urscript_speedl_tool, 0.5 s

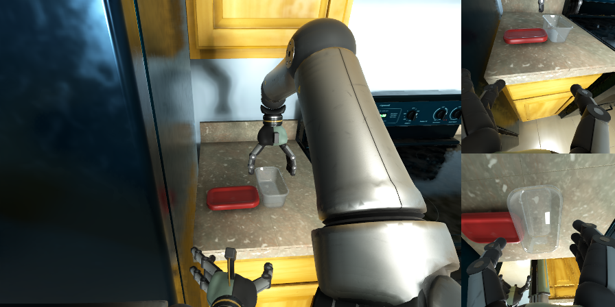R 133 440 664, 2 97 -23, 100 -1 6, 112, tips 0 -65 145, 23 64 147, 0 64 147, -23 64 147. L 19 495 355, 15 42 90, 99 -1 -16, 112, tips 0 66 145, 23 -103 129, 0 -64 147, -23 -103 129. Camera 1452, 0 50 87, 100 0 0

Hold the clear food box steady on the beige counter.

speedl(in_tool([0.016, 0.001, 0.073, 0.00, 0.00, 0.00]), a=5) # right
rq_move(35) # right
set_thumb([0.000, 0.002, 0.001]) # right
set_index([0.000, -0.002, 0.001]) # right
set_middle([0.000, -0.004, 0.000]) # right
set_ring([0.000, -0.004, 0.000]) # right
speedl(in_tool([0.000, 0.000, 0.000, 0.00, 0.00, 0.00]), a=5) # left
rq_move(30) # left
set_thumb([0.000, 0.000, 0.000]) # left
set_index([0.000, 0.000, 0.000]) # left
set_middle([0.000, 0.000, 0.000]) # left
set_ring([0.000, 0.000, 0.000]) # left
